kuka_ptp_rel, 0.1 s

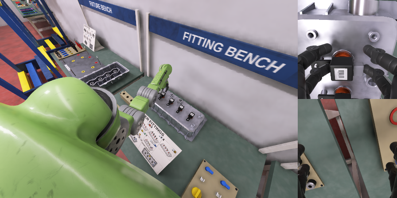R joints 78 -54 95 68 126 141 -17, 147 -494 167, 0 0 -100, 42 91 0, 126, tips 18 -74 147, 18 74 147, -18 74 147, -18 -74 147. L joints 13 39 27 25 36 -111 -164, 646 323 102, 0 0 -100, 99 -13 0, 46, tips 18 31 146, 18 -31 147, -18 -33 147, -18 33 147. Torso joints 841. Base. Head 38 53. Camera 91 45 806, 47 37 -80, 61 -79 0

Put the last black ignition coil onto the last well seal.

L: PTP_REL {A1 -0.02, A2 0.19, A3 -0.40, A4 -0.07, A5 -0.19, A6 0.39, A7 -0.18}
L: GRIP(46.9)
L: SET_middle({middle_x 0.0, middle_y 0.8, middle_z -1.0})
